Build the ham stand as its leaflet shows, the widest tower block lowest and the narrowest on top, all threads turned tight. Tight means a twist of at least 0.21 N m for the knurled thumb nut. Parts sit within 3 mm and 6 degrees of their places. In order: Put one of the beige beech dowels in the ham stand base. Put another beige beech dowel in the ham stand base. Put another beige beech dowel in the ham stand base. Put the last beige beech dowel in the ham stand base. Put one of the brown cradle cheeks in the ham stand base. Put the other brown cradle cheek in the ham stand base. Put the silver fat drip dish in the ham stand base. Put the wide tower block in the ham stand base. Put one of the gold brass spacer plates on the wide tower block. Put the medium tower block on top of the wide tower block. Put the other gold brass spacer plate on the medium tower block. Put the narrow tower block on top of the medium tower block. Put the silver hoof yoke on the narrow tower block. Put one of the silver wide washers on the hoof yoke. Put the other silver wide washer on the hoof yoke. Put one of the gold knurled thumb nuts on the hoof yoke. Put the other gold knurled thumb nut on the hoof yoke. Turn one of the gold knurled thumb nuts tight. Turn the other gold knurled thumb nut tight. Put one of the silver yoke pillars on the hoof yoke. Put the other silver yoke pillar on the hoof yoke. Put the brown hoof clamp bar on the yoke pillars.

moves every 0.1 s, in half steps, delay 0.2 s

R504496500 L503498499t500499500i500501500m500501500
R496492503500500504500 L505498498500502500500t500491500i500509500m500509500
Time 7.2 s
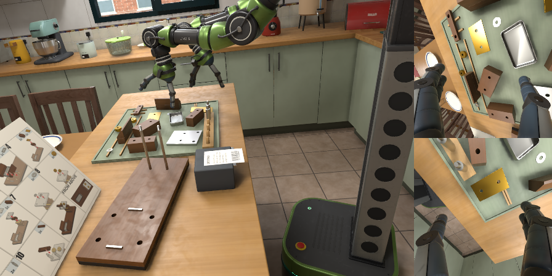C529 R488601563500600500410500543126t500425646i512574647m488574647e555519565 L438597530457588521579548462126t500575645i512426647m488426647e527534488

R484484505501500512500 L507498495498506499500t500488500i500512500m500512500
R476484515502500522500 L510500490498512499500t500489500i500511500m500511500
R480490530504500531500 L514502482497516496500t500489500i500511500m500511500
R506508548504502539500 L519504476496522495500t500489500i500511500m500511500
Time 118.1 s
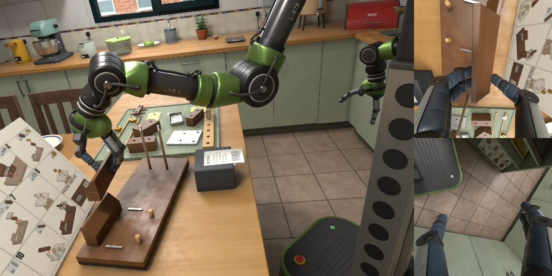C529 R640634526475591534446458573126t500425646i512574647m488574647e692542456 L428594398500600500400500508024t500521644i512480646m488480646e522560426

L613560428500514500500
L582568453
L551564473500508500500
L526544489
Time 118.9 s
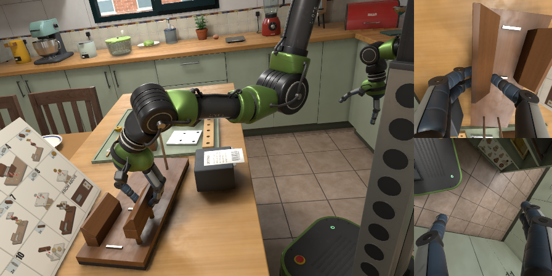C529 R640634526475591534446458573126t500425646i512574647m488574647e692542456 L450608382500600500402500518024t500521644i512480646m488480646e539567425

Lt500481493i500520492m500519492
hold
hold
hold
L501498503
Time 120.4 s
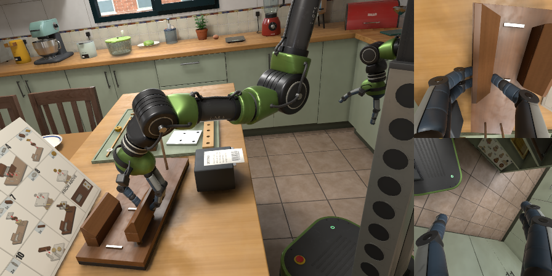C529 R640634526475591534446458573126t500425646i512574647m488574647e692542456 L450612383501600497402501520024t500521644i512480646m488481646e540567426

L502526501
L502514501
hold
hold
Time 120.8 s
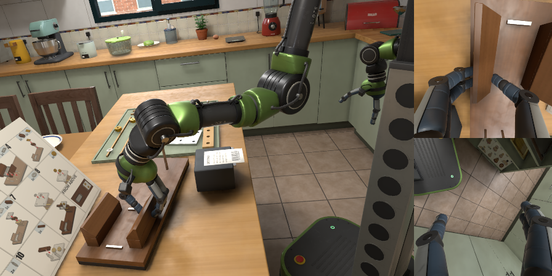C529 R640634526475591534446458573126t500425646i512574647m488574647e692542456 L450616383501600497402501520024t500522644i512480646m488481645e541567427

Lt500479492i500518493m500517494
hold
Lt500484495i500514495m500513496
Lt500495499i500505499m500505499
Lt500501500i500499500m500499500
L501500503t500502500i500498500m500498500
Lt500503500i500497500m500497500
L501498503t500503500i500496500m500496500
L502492501t500513500i500487500m500487500
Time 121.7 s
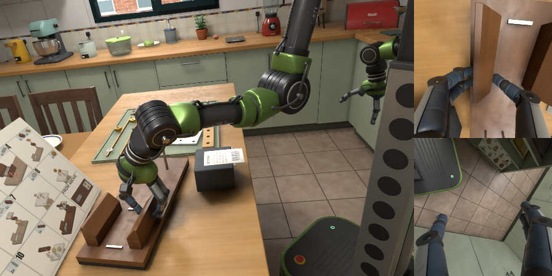C529 R640634526475591534446458573126t500425646i512574647m488574647e692542456 L451617383501600497402501520028t500524645i512478646m488479646e541567427

L502474501t500520500i500479500m500479500
L502450501t500526500i500473500m500473500
L502414505500502500500t500527500i500472500m500472500
L501382514t500527500i500471500m500471500
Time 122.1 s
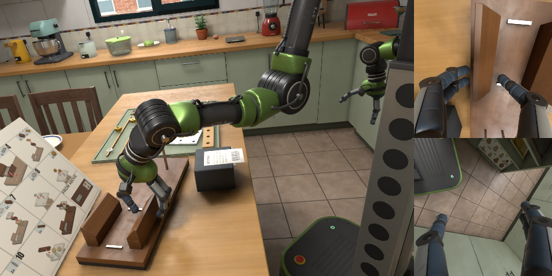C529 R640634526475591534446458573126t500425646i512574647m488574647e692542456 L451616384501600497402501520058t500539645i512464646m488464646e541567427

L501362541500510500500t500518500i500482500m500482500
L501358571500516500500t500512500i500487500m500487500
L503368606500524500500
L502384632501530498500i500497500
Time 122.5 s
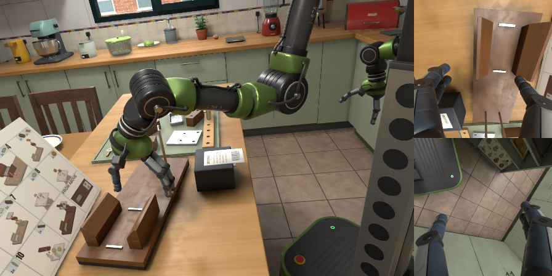C529 R640634526475591534446458573126t500425646i512574647m488574647e692542456 L450599386500600497403501522118t500569646i512433647m488434647e539567426

L503406653501534498500
L500424666501536498500
L501440673503538499500
L501452677503540499500
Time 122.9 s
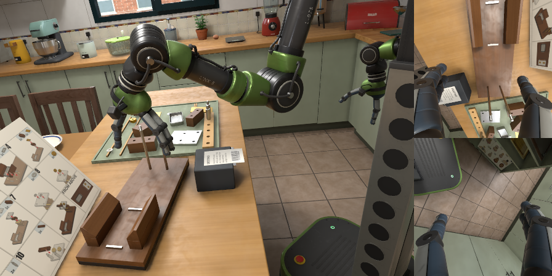C529 R640634526475591534446458573126t500425646i512574647m488574647e692542456 L451582405500600496407501537126t500572646i512429647m488429647e537567429

L501462682503542499500
L502472684503542499500
L502480684503542499500
L502488684503542499500
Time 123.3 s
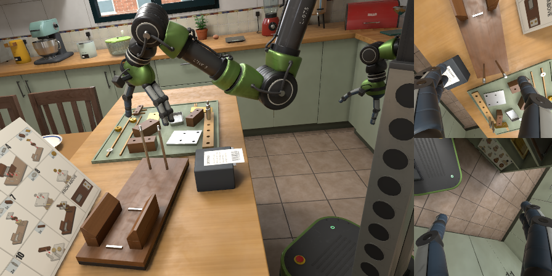C529 R640634526475591534446458573126t500425646i512574647m488574647e692542456 L451574432499600497416501555126t500572646i512429647m488429647e536567436

L502496684503542499500
L500502683503542499500
L500510683503542499500
L501516682503542499500
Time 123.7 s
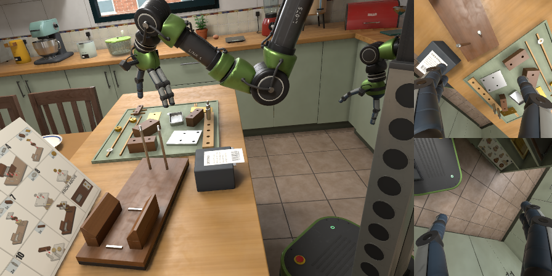C529 R640634526475591534446458573126t500425646i512574647m488574647e692542456 L451573459499600497430501572126t500572646i512429647m488429647e534567443

L501526682503540499500
L502532680503540499500
L501544677502540501500
L501552673504540502500
